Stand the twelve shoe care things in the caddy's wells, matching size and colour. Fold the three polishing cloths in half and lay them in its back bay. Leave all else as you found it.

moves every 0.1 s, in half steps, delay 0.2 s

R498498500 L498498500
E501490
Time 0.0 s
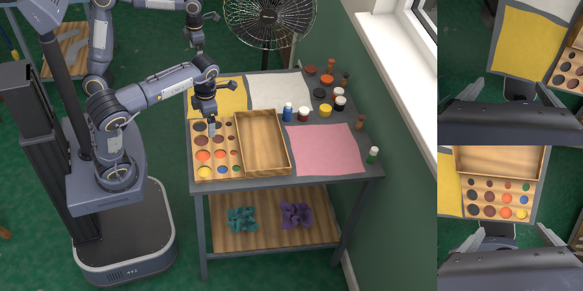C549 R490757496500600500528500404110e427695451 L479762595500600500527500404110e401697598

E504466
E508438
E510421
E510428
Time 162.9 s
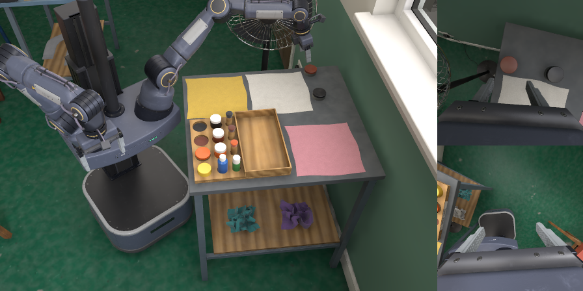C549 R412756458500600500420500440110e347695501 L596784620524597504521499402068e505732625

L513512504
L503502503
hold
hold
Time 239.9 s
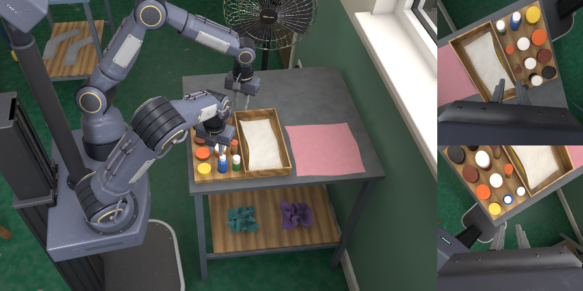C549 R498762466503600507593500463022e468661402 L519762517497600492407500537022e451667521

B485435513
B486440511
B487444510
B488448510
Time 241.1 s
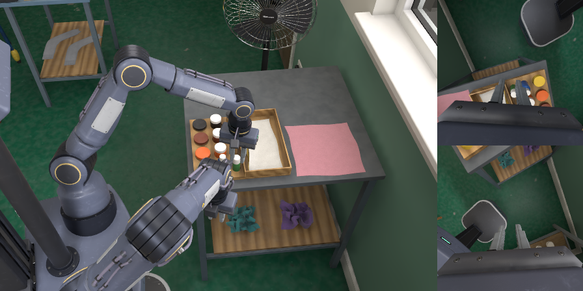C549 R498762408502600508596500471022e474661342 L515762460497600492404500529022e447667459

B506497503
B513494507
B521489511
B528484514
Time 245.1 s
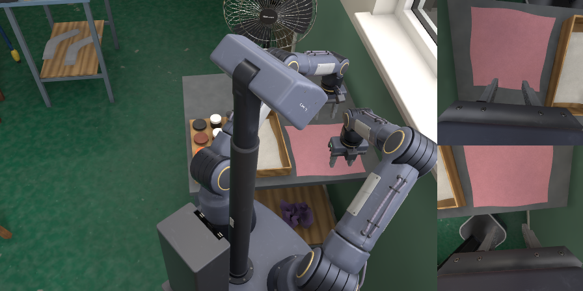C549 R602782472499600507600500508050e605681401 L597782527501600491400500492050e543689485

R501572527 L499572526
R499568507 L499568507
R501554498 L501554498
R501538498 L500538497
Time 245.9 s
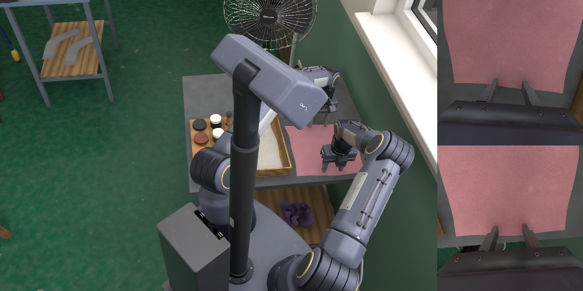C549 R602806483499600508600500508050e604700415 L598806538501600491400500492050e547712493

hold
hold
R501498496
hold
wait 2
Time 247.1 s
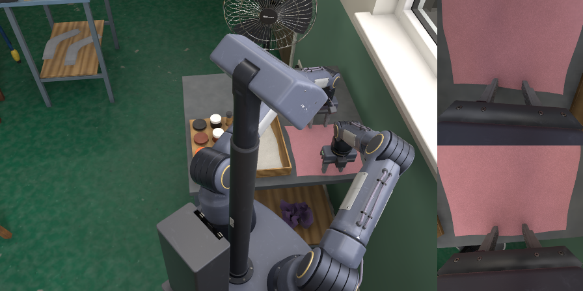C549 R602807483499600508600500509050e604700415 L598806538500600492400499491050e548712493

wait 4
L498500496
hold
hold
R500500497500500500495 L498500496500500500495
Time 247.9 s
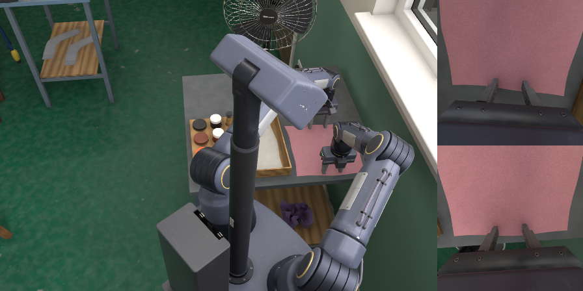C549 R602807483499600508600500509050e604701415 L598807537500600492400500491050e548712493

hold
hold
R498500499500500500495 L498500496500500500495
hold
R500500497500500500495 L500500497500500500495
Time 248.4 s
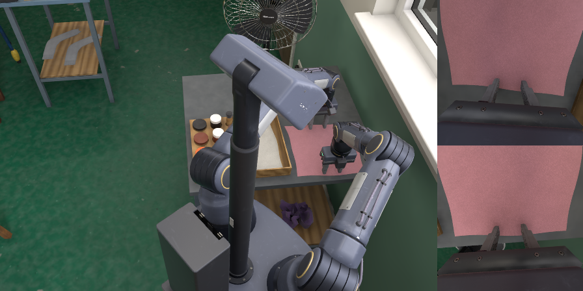C549 R602807483499600508600500509042e604701415 L597807537501600493400500491042e547711493

hold
R500500497502500501495 L500500497500500500495
hold
R500500497500500500495 L500500497500500500495
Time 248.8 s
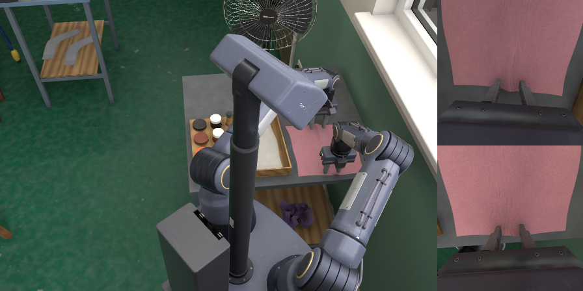C549 R602807483499600508600500509032e604701415 L597807537501600493400500491033e547711493

hold
R498500499500500500495 L500500497500500500495
hold
R498500499500500500495 L500500497500500500495
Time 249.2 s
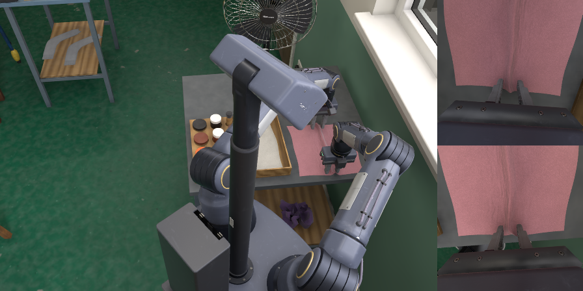C549 R602807483499600508600500509023e604701415 L598807537501600493400500491024e547711493

hold
R500500497500500500495 L498500499500500500495
hold
R500500497500500500496 L498500499500500500495
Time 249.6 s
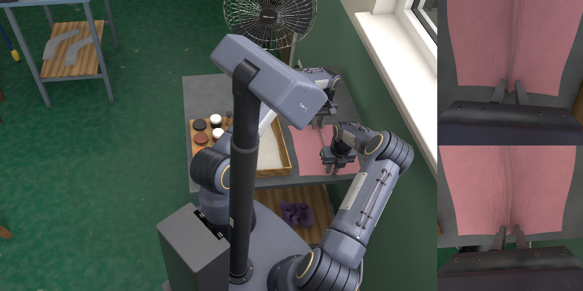C549 R602807483499600508600500509014e604701415 L598807537501600493400500491015e548712493

hold
R500500497500500500497 L498500496500500500497
hold
R500500497502500501497 L498500499500500500497
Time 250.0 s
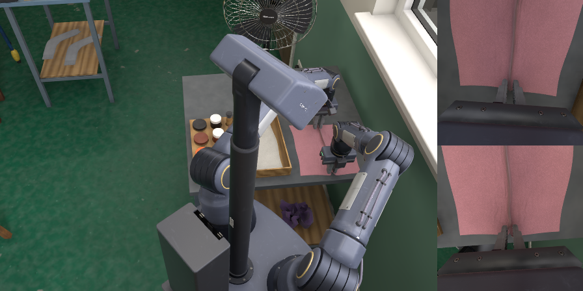C549 R602807483499600507600500509006e604701415 L598807537501600492400500491006e548712493

hold
hold
hold
hold
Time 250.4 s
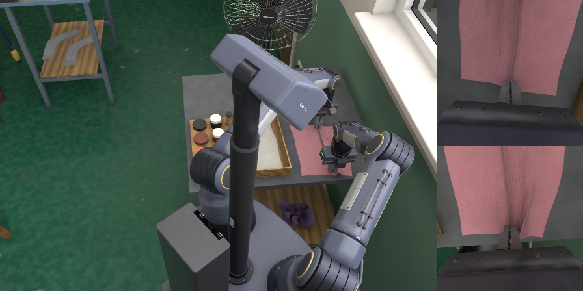C549 R602807483499600508600501510002e605701415 L598807537501600492400500491002e547712493

R500490497 L498490499
R500478497 L498478499
R500464497 L498460499
R498452496 L500448497
R500446497 L500444497
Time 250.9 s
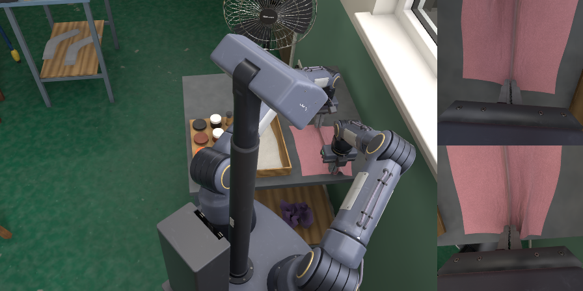C549 R602804483499600508600501509002e605699415 L597804537500600492400500491002e547710493

R500444497498502499500 L500442497
R500444497 L498442499
R497444497 L497444497
R498444496 L500442497e502478488
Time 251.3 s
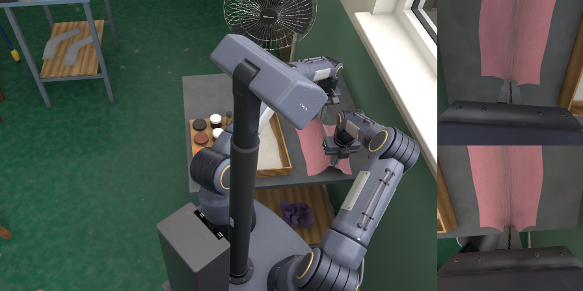C549 R602793483499600508600500509002e604693412 L598793537501600492400500491002e545703491

R500444497 L500442497
R500442497 L500442497
R500444497 L498442499
R500444497 L500442497
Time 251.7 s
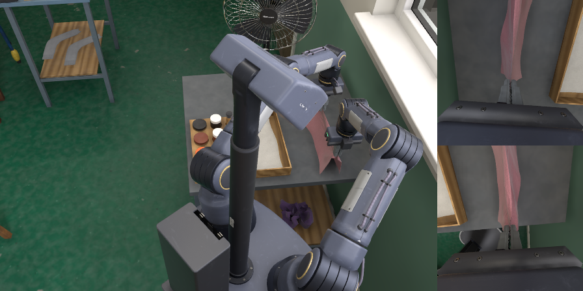C549 R602781483499600508600500509002e603687408 L598781537501600492400500491002e544697489

R497446497e500484484 L497444497
R491446498e498484487 L488446498
R483454499e491486492 L476454501
R465470501e483490501 L461472503
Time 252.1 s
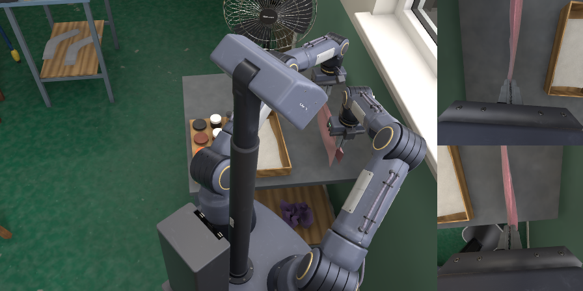C549 R601768483499600508600500509002e601681404 L597767537501600492400500491002e542691487

R452486504e479494509 L448488503
R446496504e477496512 L444496505
R445500503e477498512 L444498505
R445500503e476500513 L444498505
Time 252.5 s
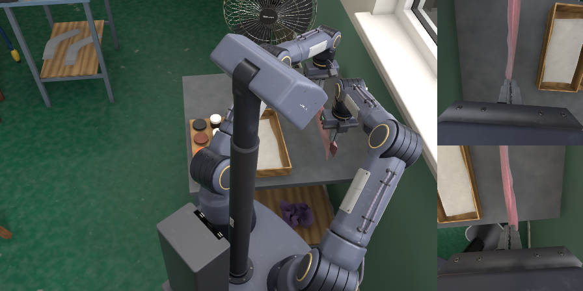C549 R592764484499600508600500509002e597679405 L587764539501600492400500491002e535684487

R446498504e476500513 L444498505
R446498504e476502513 L444498505
R446500504e476502513 L445498503
R446498504e474502512 L445498503
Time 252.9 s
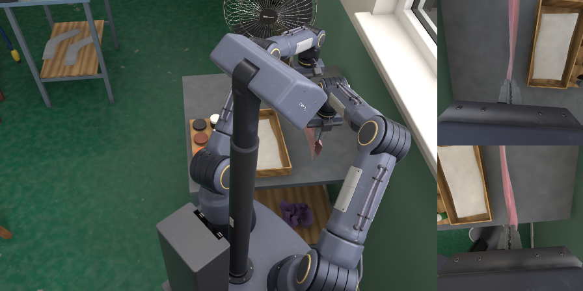C549 R581764486500600507600500509002e593678407 L576764540501600492400500491002e529680487

R444498505e473502514 L444496505
R444498505e473504514 L444498505
R446498504e473504514 L445498503
R451498503e474506512 L451498503
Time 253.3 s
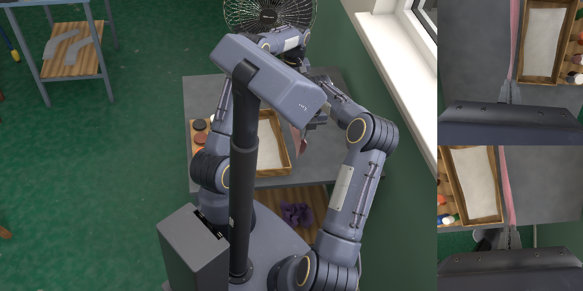C549 R569764488500600507600500509002e587678410 L564764542501600492400500491002e522676487

R457498501 L456496502
R465500501 L465498501
R476500501 L476498501
R488500498 L488498498
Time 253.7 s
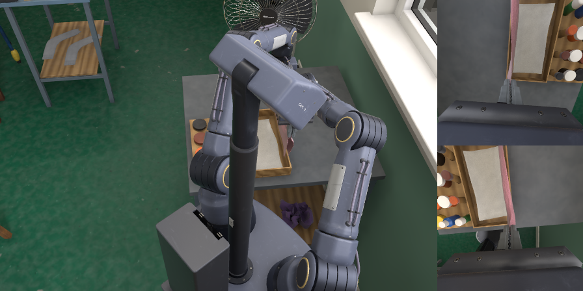C549 R559764489500600507600500509002e581679413 L554764543501600492400500491002e516674486

R497498497
hold
hold
hold
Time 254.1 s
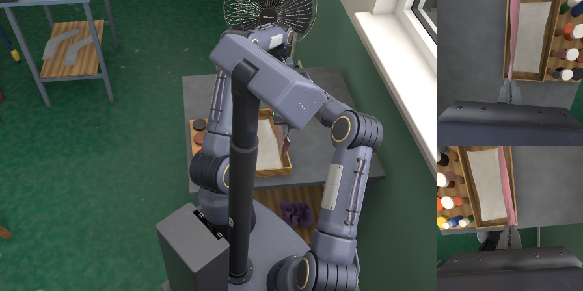C549 R557764489500600507600500508002e579680414 L552764544501600492400500491002e514673486

hold
hold
hold
hold
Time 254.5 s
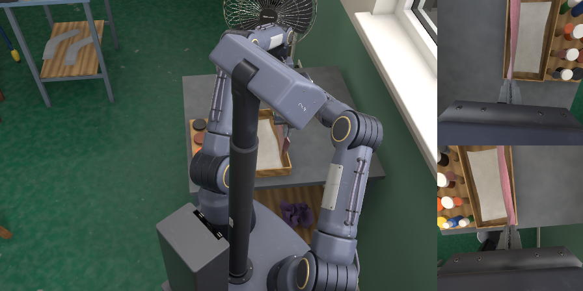C549 R557764489500600507600500509002e579680414 L552764544501600492400500491002e514673486

hold
hold
R500504497 L500504497
R503512497 L500512497500502500500
R503522497503500500500 L501520498
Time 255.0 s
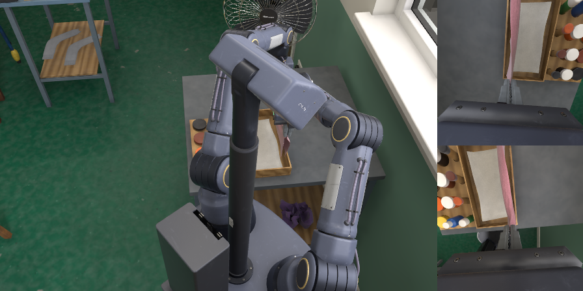C549 R557764489500600507600500509002e579680414 L552764544501600492400500491002e514673486

R504526498 L501526498
R507530498 L504530498
R508532497 L505532497
R503532497 L500530497
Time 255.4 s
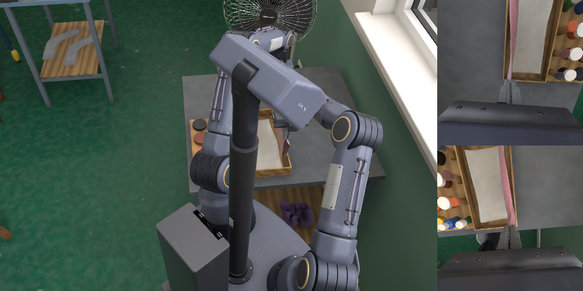C549 R558768489500600509600500509002e580681414 L552768544500600492400500492002e515675488

R493528496 L493528496
R483526496 L485528495
R478526495 L480526496
R477524493 L475524495
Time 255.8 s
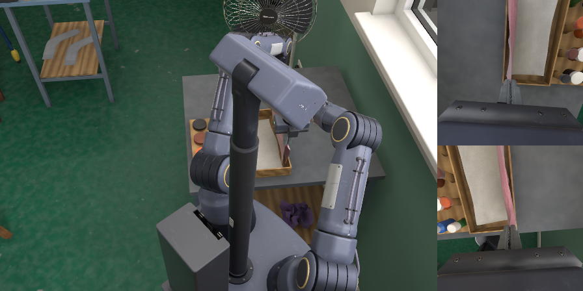C549 R558775489500600509600500509002e580683416 L552775544500600492400500492002e516677490

R475522495 L475522495
R474522494 L475522495
R475524495 L475522495
R475522495 L475520495
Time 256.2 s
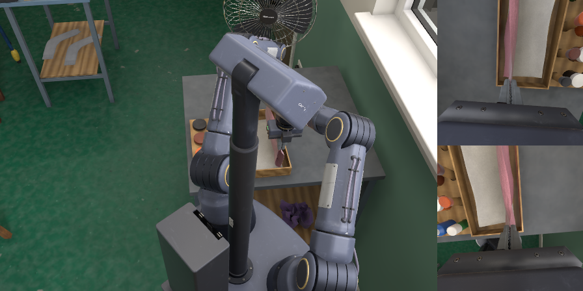C549 R553781489500600509600500509002e577685418 L547781543501600492400500492002e514678491

R475522495 L475520495
R475522495 L475522495
R475522495 L475522495
R475522495 L475522495
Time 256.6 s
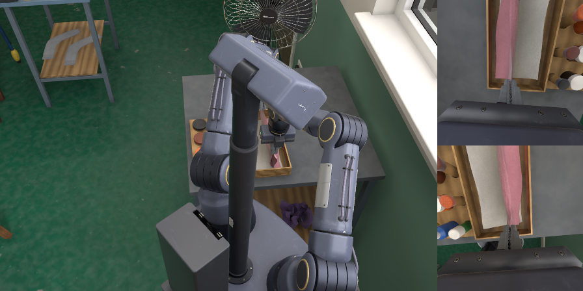C549 R548786488500600509600500509002e574687421 L542786543501600492400500492002e512679492

R475522495 L475520495
R474522496 L474522494
R474524496 L474522494
R474522494 L475522495
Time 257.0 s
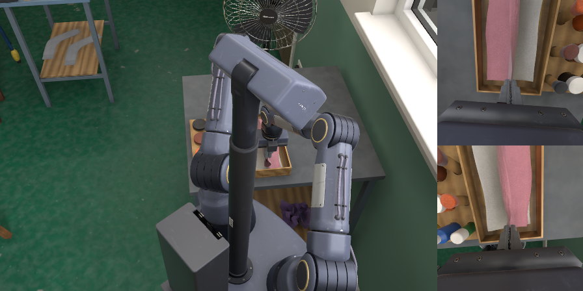C549 R542791488500600509600500509002e570690423 L536791542501600492400500492002e510680494

R474522494 L475522495
R475522495 L475520495
R475520495 L475520495e499510507
R475518495 L477516496
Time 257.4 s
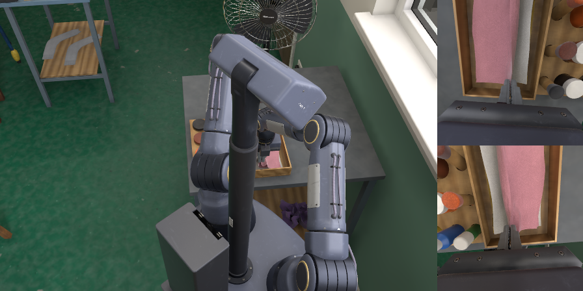C549 R536797488500600509600500509002e565694425 L530797542501600492400500492002e508683496

R478514495 L478514495
R483512496 L481510494
R487508497 L487506497
hold
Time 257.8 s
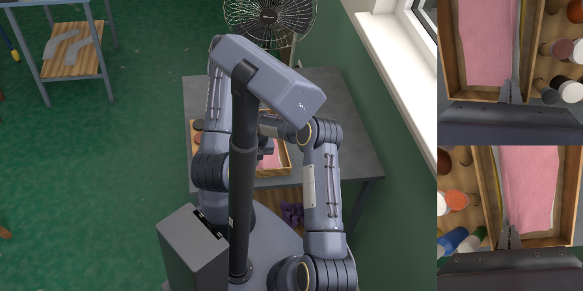C549 R532801487500600509600499509002e562696426 L526801541501600492400500492002e507684496

hold
L500498497
hold
R500498497500500500520 L500498497500500500520
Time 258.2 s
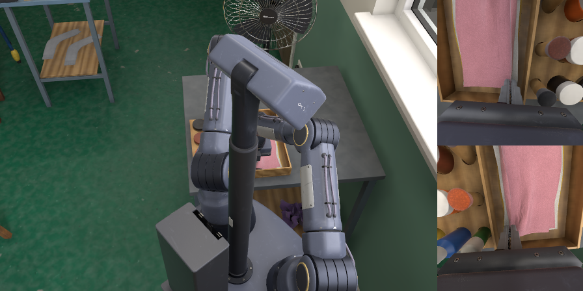C549 R530802487500600509600500509002e561697427 L524802541501600492400500492002e507684497

hold
hold
hold
hold
hold
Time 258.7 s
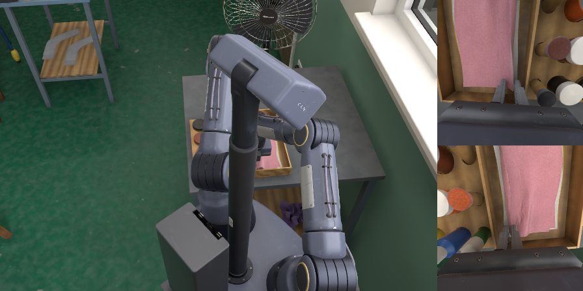C549 R530802487500600509600500509011e561697427 L524802541501600492400500492022e507684497

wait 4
L500498500
hold
hold
hold
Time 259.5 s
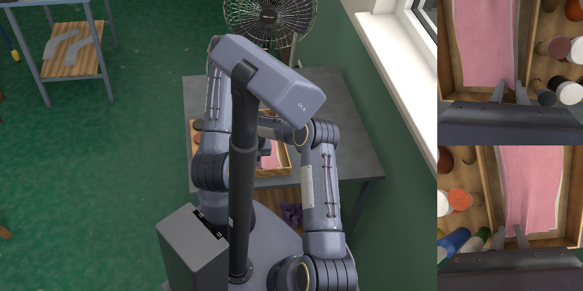C549 R530802487500600509600500509022e561697427 L524802541501600492400500492022e507684497

R500482497 L500480497
R501462496 L503460497
R503438497 L503436497
R505424497 L505424497
R513414500 L513414500
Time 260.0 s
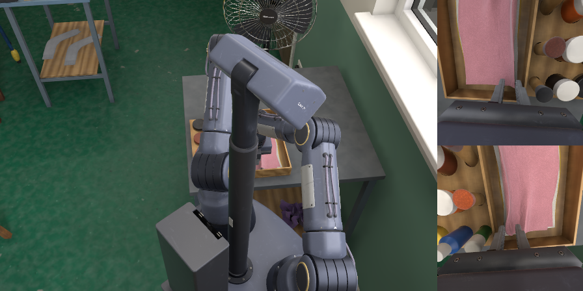C549 R530798487500600509600500509022e562694425 L525798542501600492400500492022e506682495

R521416500e528466479 L523416498
R528424501e530472481 L527424499
R530436502 L531434500
R526452501 L526450501
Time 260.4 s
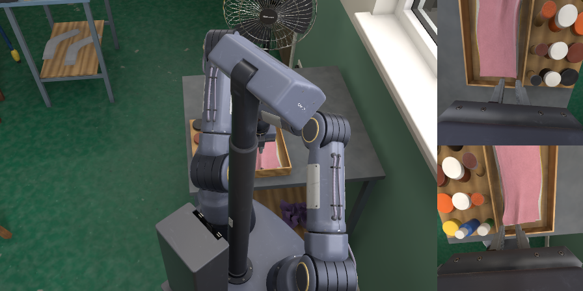C549 R533781487500600509600500509022e566686420 L527781542501600492400500492022e504673489

R518464500 L518464497
R510482498 L510480498
hold
hold
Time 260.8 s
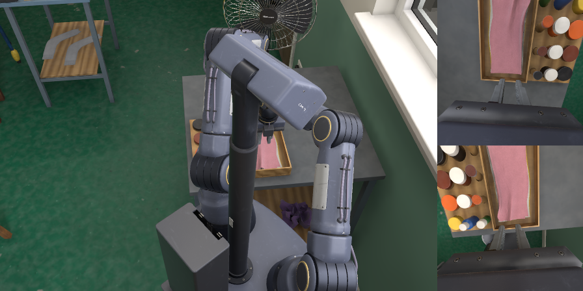C549 R539770488500600509600500509022e570681417 L533769542501600492400500492022e505670485

hold
R508496488500502500533 L498498493502494501533
R517494477500506500500 L496498489502486501500
R527492468497508500500 L497498485502478501500
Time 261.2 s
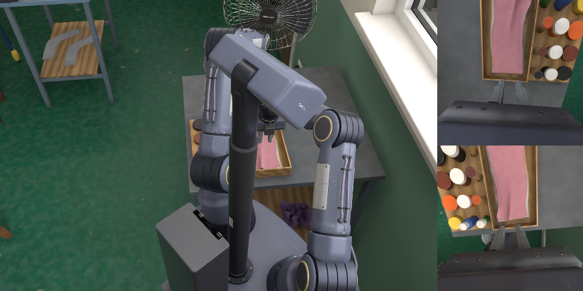C549 R539770488500600509600500509022e570681417 L533769542501600492400500491022e505670485

R535490459497510500500 L497496482504472501500
R539488454497512500500 L497496482504470501500
R540486450497514500500 L496496480504468501500
R540488450496514502500 L497498479503466503500
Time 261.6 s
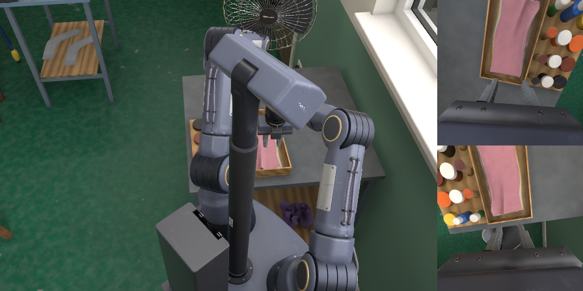C549 R546768479500600507600500501047e575675410 L532769539501600495404499471055e504667482

R540488450496512502500 L495498478503466503500
R543488450496512499500 L495498478504466501500
R541488451496514499500 L494500479504468501500
R541490451497514500500 L495502478504468501500e510490485
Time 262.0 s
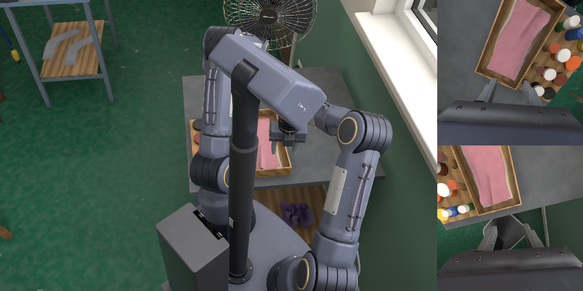C549 R554766470500600505600501492055e579670404 L532769535500600497413499451055e504665479

R541490451496514502500 L497506476503466503500
R540490450494512500500 L498508472502466501500
R538490449496512499500 L496512471502466501500
R538490449498514499500 L496516471500468500500
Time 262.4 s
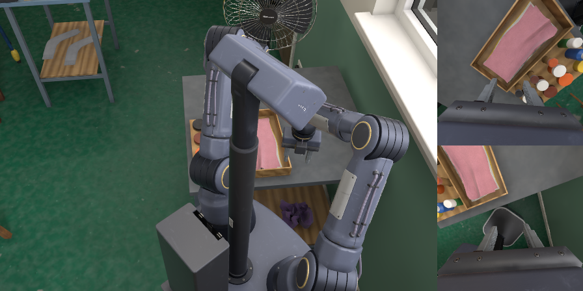C549 R563764460500600502598501482055e584665396 L531770531500600500428499430055e505662476

R538492449500514500500 L498518469500468500500
R537494450499514502500 L499520467500468500500
R536494449499516502500 L497522466500466500500
R536494449498516499500 L497524466500466500500
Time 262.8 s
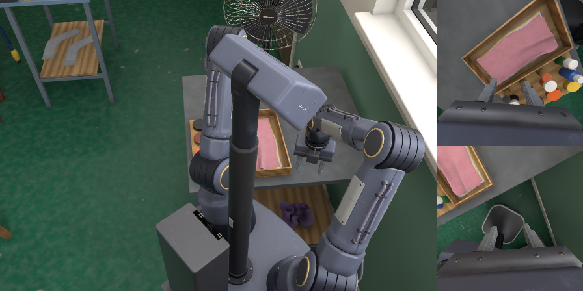C549 R572762448500600501596501471055e588659384 L530775524499600500450499413055e506661473

R537494447498516499500 L497524463500466500500
R537496447500516500500 L499524465500468500500
R535496446500514500500 L497524466502468501500
R537496445500514500500 L499524465500466500500
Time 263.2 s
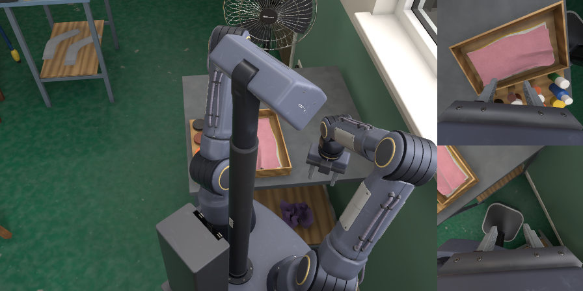C549 R579761439500600500592500461055e589657377 L529780518500600499471499404055e508661472

R537494447500516500500 L497522466500466500500
R532494453500514500500 L498520469500470500500
R527496460500512500500 L499518473500474500500
R520498467500510500500 L500514479501480498500
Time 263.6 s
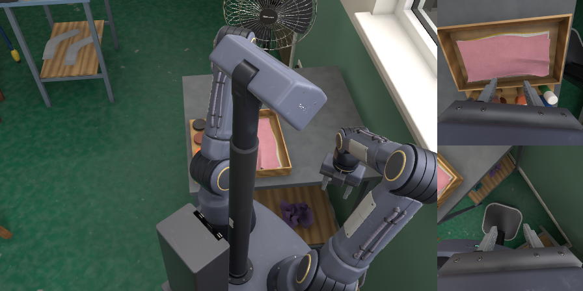C549 R586760427500600500587500450055e591654366 L529785511499600500495500400055e511661472

R516498475498508499500 L497510485500486500500
L497504492500494500500
R502498494
hold
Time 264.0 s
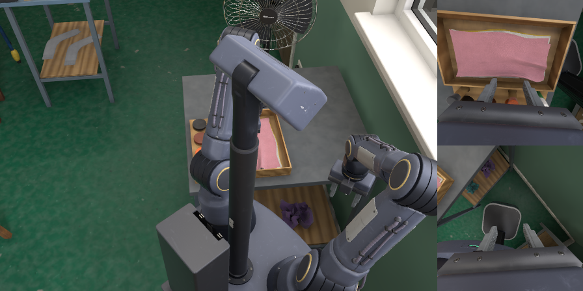C549 R591760421500600500583500445055e590653359 L528788507499600500509500400055e513661472

L500498497
R498500499 L500500497
L501504498
L504510501
L506518502
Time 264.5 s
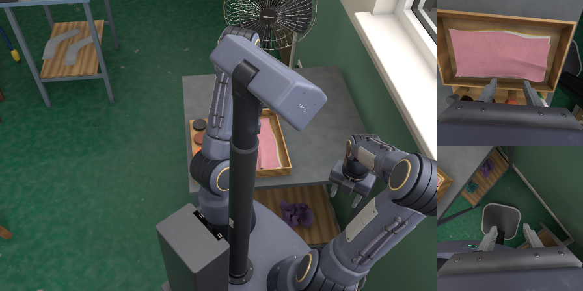C549 R591760421500600500583500445055e590653359 L529789507500600500509500400055e513661472

L506524502
L505526504
L502526504
L497528500
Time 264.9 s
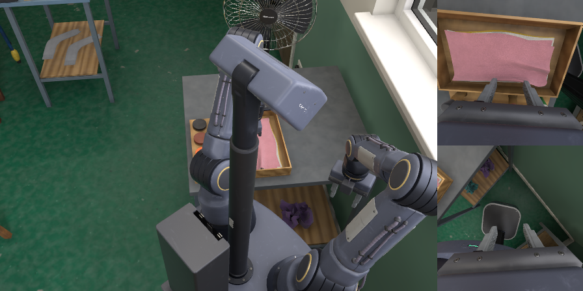C549 R591760421500600500583500445055e590653359 L530793508500600500509500400055e516664475

L493528496
L490526497
L490522497
L494516498
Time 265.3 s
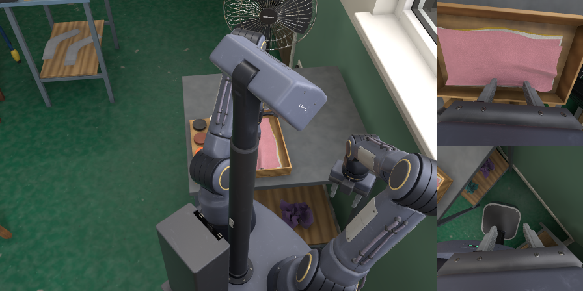C549 R591760421500600500583500445055e590653359 L529800508500600500509500400055e518668479

L494512498
hold
hold
hold
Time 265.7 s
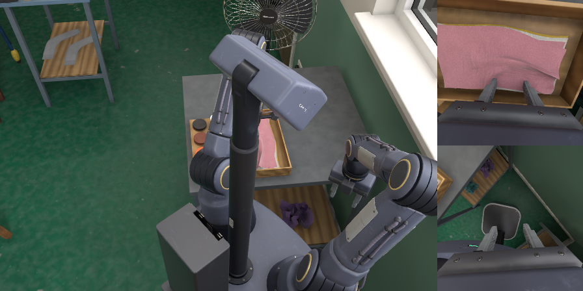C549 R591760421500600500583500445055e590653359 L528803508500600500509500400055e519671482

L501490498
L501480498
L501468498
L501458498
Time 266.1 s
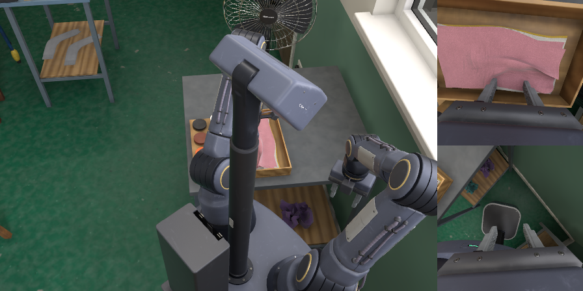C549 R591760421500600500583500445055e590653359 L528802508500600500509500400055e519670482

L501452498e492470467
L501450498
L503456497
L501462498
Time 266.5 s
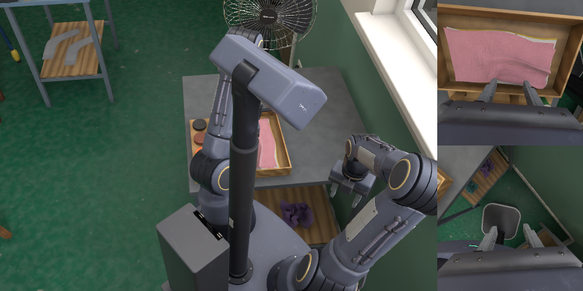C549 R591760421500600500584500445055e590653359 L528793508500600500509500400055e516665476

L501470498
L501476498
hold
L498496499
